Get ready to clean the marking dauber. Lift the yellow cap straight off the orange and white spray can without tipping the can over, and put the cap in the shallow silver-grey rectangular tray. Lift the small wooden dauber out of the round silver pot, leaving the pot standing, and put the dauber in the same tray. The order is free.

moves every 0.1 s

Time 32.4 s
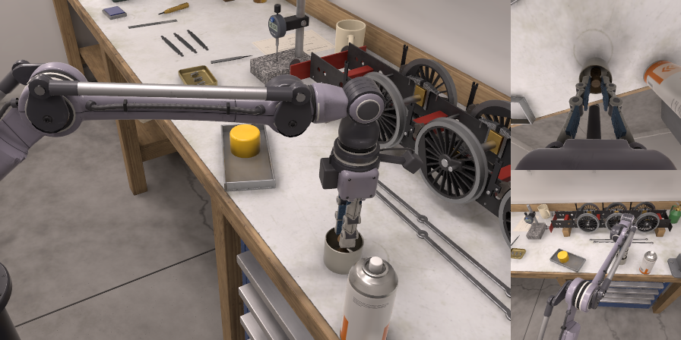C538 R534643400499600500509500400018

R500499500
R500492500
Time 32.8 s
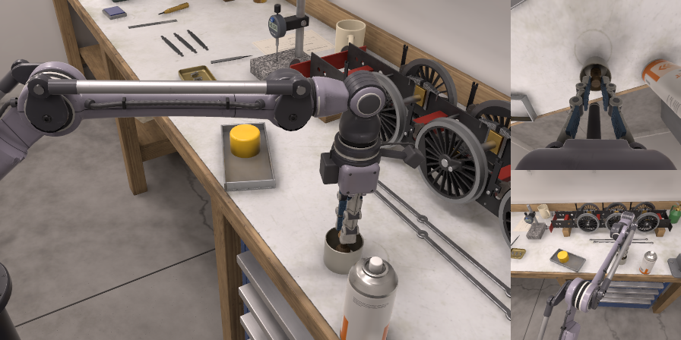C538 R534640400499600500509500400018

R500470500
R500474500
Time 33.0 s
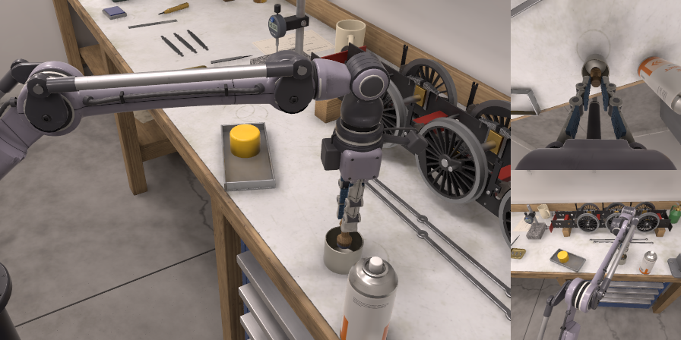C538 R534633400499600500509500400018

R500481500
R500489500
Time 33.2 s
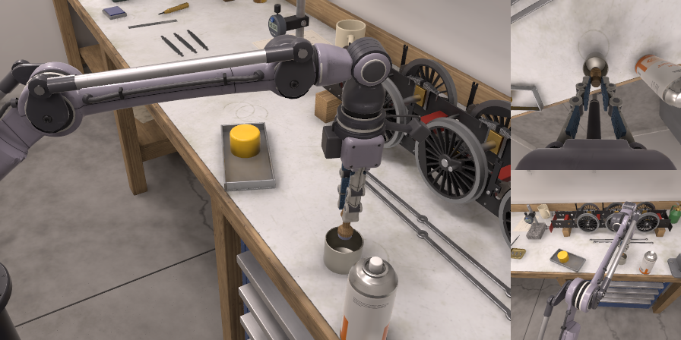C538 R534629400499600500509500400018

hold
hold
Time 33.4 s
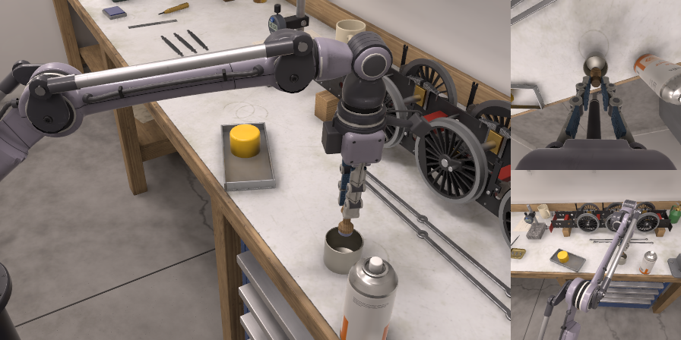C538 R534628400499600500509500400018

hold
R493499509
R486498520
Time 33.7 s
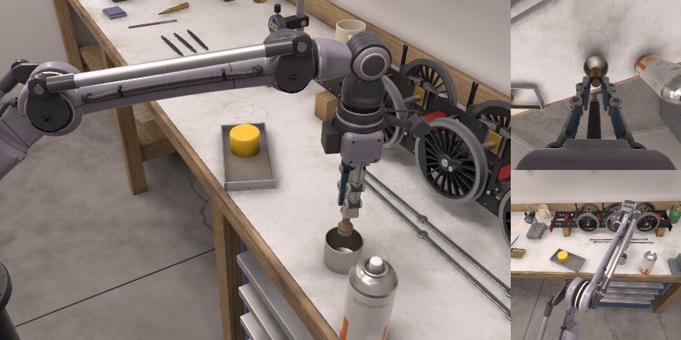C538 R533628402499600500508500400018

R479496533
R474495540
